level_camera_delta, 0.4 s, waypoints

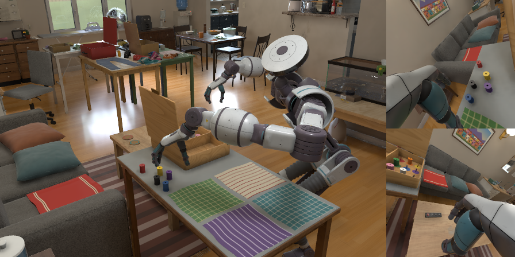R 134 776 2275, 0 100 0, -100 0 -10, 59, tips 21 18 153, 30 97 155, 6 97 155. L -111 741 1349, -1 100 -1, 100 1 -8, 111, tips 22 6 154, 30 -124 155, 6 -126 154. Base. Camera 915, -1 40 92, 100 3 0

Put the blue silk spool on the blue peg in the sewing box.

R500500500500500500499t500500500i500499500m500500500 L488513511500500500496t500498499i500501499m500505500 B500500500
